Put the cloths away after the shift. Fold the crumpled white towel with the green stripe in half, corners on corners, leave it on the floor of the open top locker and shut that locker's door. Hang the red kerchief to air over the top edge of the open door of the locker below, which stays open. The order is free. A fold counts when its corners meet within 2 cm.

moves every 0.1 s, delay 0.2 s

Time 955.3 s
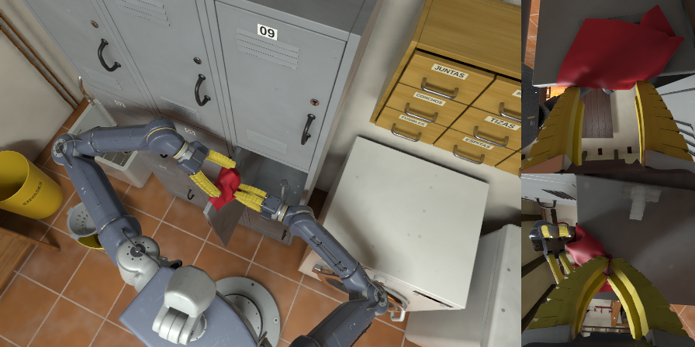C567 R478772351410500544500600500000e587801265 L469751352570564469541500591085e347743375

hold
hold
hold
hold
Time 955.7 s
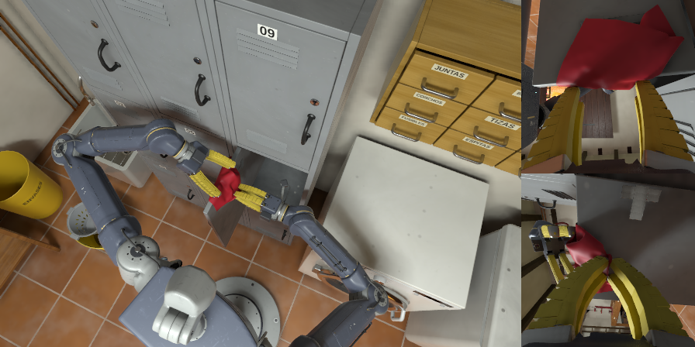C567 R478772351410500544500600500000e587801265 L469751352570564469541500591085e347743375

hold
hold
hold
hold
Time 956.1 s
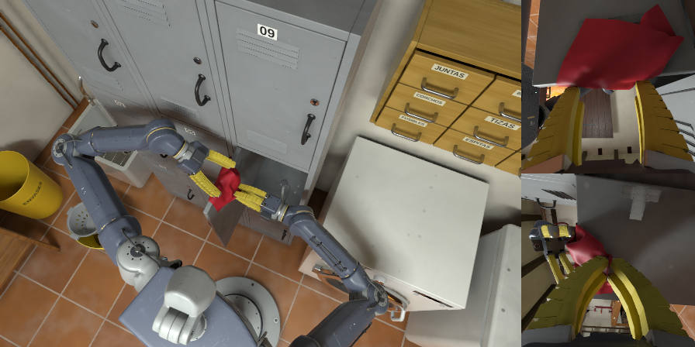C567 R478772351410500544500600500000e587801265 L469751352570564469541500591085e347743375

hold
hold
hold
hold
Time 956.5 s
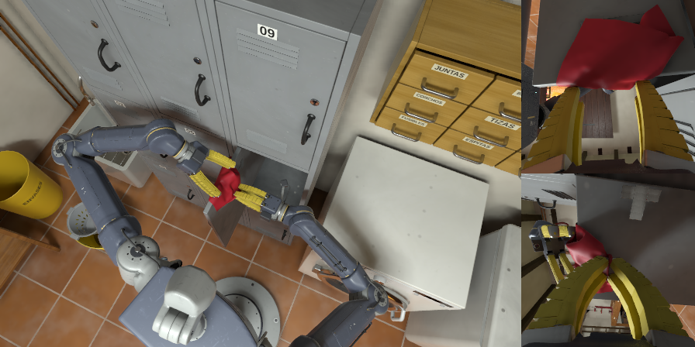C567 R478772351410500544500600500000e587801265 L469751352570564469541500591085e347743375

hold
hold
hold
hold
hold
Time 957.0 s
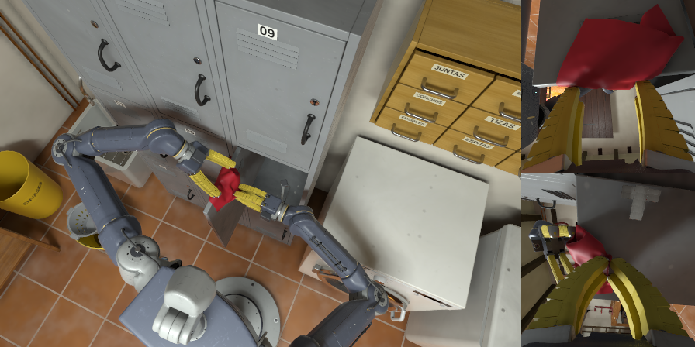C567 R478772351410500544500600500000e587801265 L469751352570564469541500591085e347743375

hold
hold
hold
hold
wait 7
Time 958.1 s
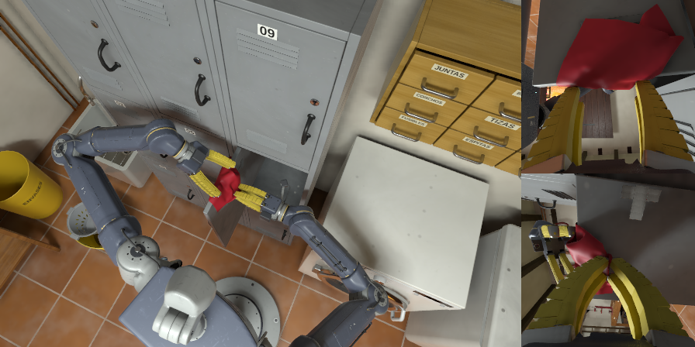C567 R478772351410500544500600500000e587801265 L469751352570564469541500591085e347743375

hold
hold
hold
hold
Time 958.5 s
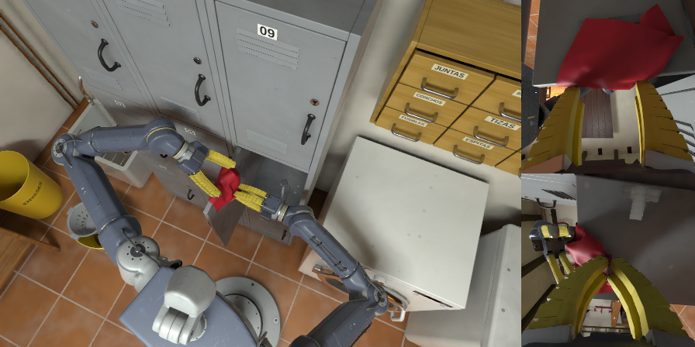C567 R478772351410500544500600500000e587801265 L469751352570564469541500591085e347743375

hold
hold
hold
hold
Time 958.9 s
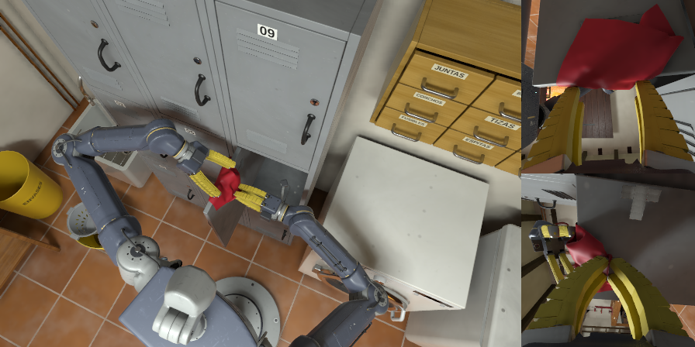C567 R478772351410500544500600500000e587801265 L469751352570564469541500591085e347743375

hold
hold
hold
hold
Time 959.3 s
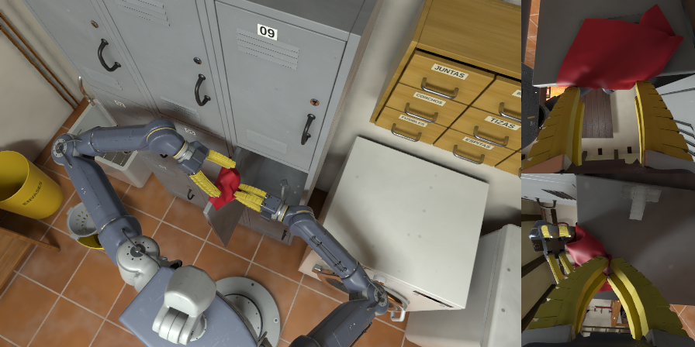C567 R478772351410500544500600500000e587801265 L469751352570564469541500591085e347743375

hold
L500501500
hold
hold
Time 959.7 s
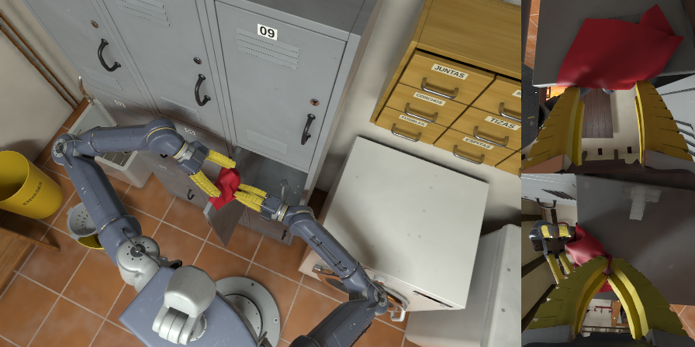C567 R478772351410500544500600500000e587801265 L469751352570564469541500591085e347743375

hold
hold
hold
hold
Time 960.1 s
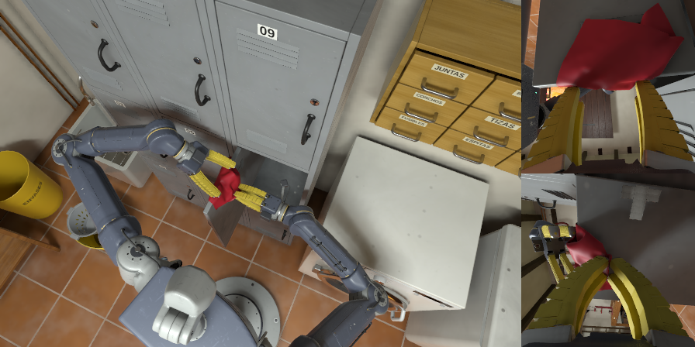C567 R478772351410500544500600500000e587801265 L469751352570564469541500591085e347744375

hold
hold
hold
hold
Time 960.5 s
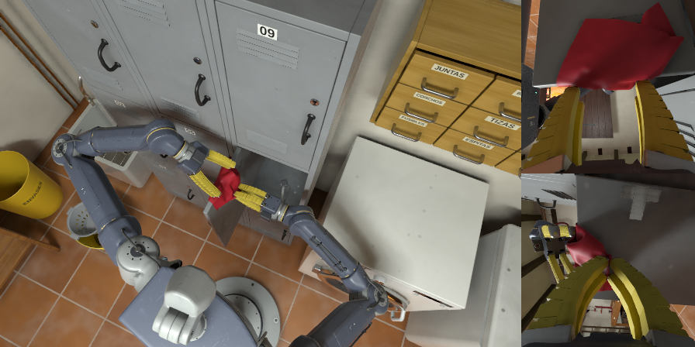C567 R478772351410500544500600500000e587801265 L469751352570564469541500591085e347744375

hold
hold
hold
hold
L500501500
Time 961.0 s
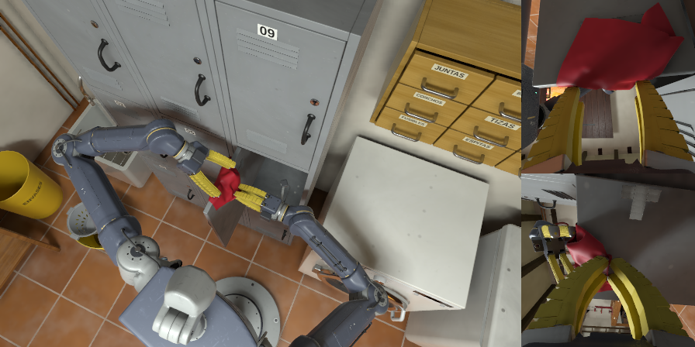C567 R478772351410500544500600500000e587801265 L469751352570564469540500591085e347744375

hold
L500501500
L500501500
L500502500
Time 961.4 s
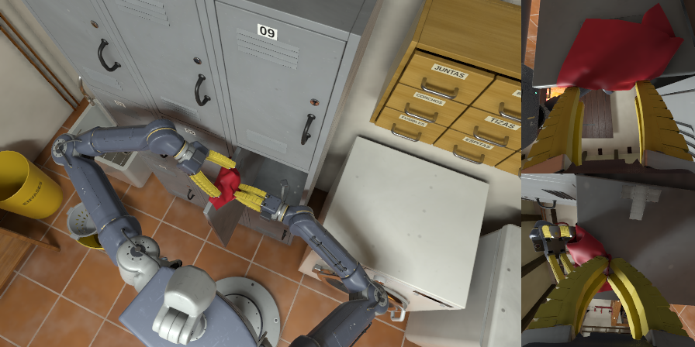C567 R478772351410500544500600500000e587801265 L469752352570564469541500591085e346744375

L500502500
L500502500
L500502500500500501500
L500503500
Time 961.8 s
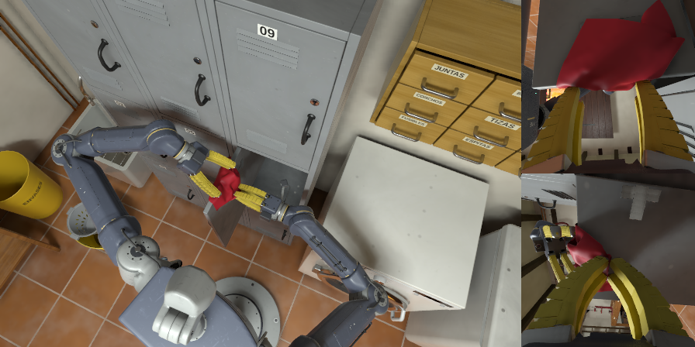C567 R478772351410500544500600500000e587801265 L469752352570564469541500591085e346744374

L500500500499500500500
hold
hold
hold
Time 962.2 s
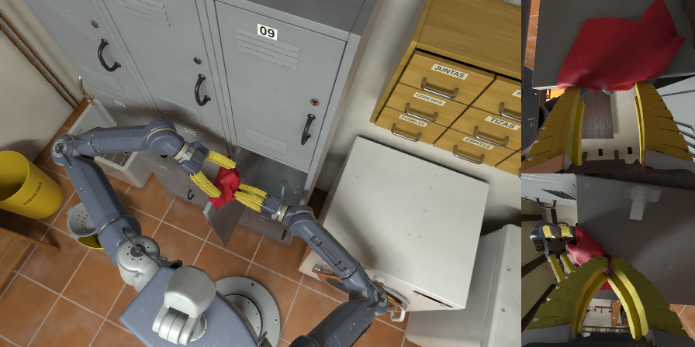C567 R478772351410500544500600500000e587801265 L469752352570564469541500591085e346744374

hold
hold
hold
hold
hold
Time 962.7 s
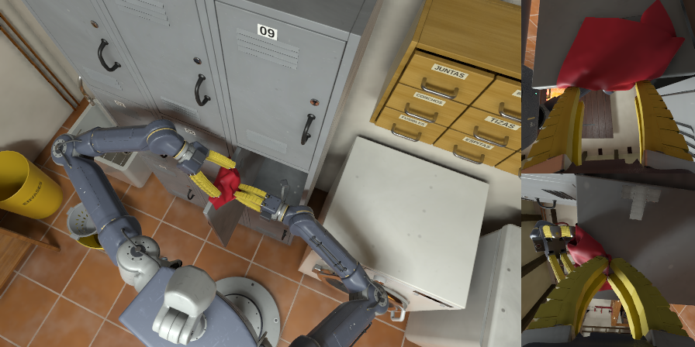C567 R478772351410500544500600500000e587801265 L469752352570564469541500591085e346744374

hold
hold
hold
hold
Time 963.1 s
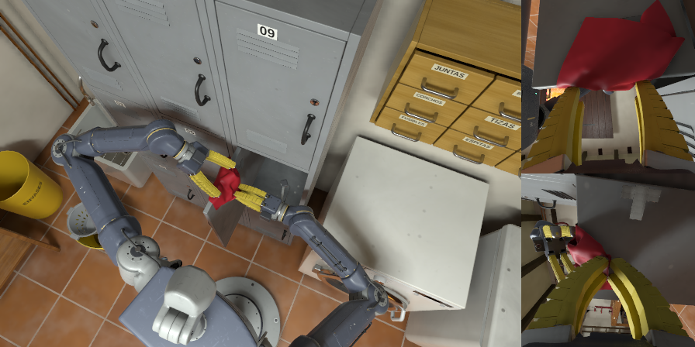C567 R478772351410500544500600500000e587801265 L469752352570564469541500591085e346744374

hold
hold
R499500500
R498500501
R497500501 L499500500
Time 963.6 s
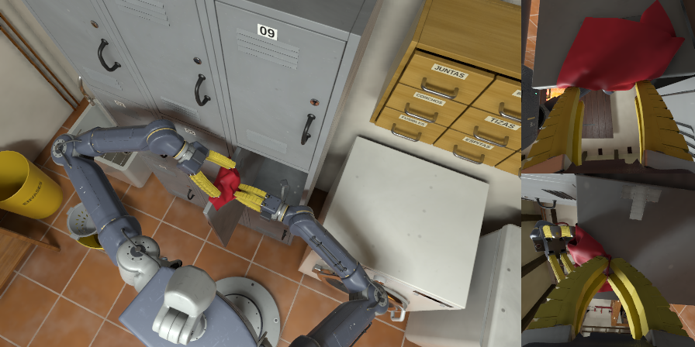C567 R478772351410500544500600500000e587801265 L469752352570564469541500591085e346744374

R497500502
R496500502 L498501501
R495500502 L498501501
R496500502 L497500501500500501500
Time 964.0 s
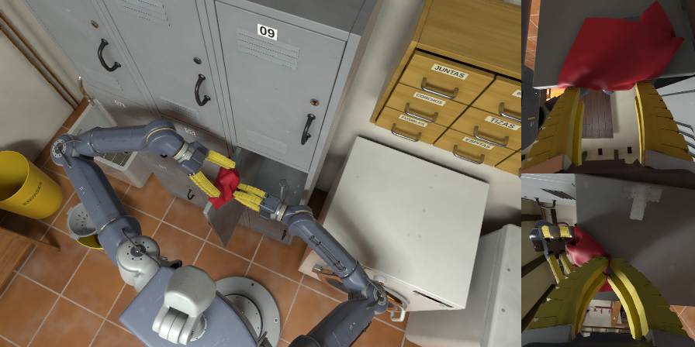C567 R477772351410500544500600500000e586801266 L468752352570564469541500591085e346743374

R497500502 L498500501
R499500501 L499501501
L499501501
hold
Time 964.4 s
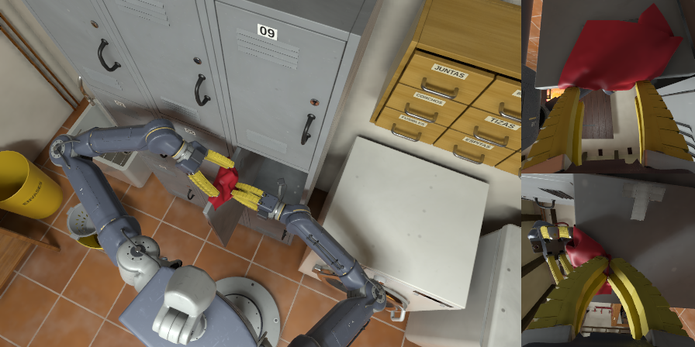C567 R475772352410500544500600500000e585801268 L468752353570565469541500591085e345743374

hold
hold
hold
hold
